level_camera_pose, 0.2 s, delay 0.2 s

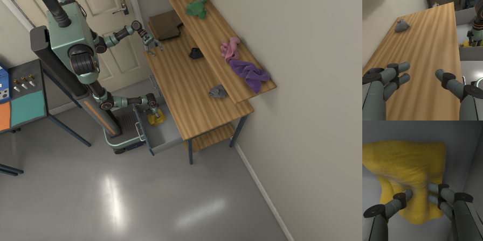R -301 1502 801, 0 100 1, -52 -1 86, 25, tips 0 -26 146, 12 17 148, -12 16 148. L -256 1188 1176, 59 57 -57, -80 34 -49, 44, tips 0 31 145, 12 -30 147, -12 -30 146. Base. Camera 2148, -6 90 44, 100 6 0
R425876450500600501448499586025t500500500i500500500m500500500 L436797544559557443420534451044t500500500i500500500m500500500 B500500500

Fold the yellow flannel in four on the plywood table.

R425876450500600500448500586000t500525490i500479491m500481491
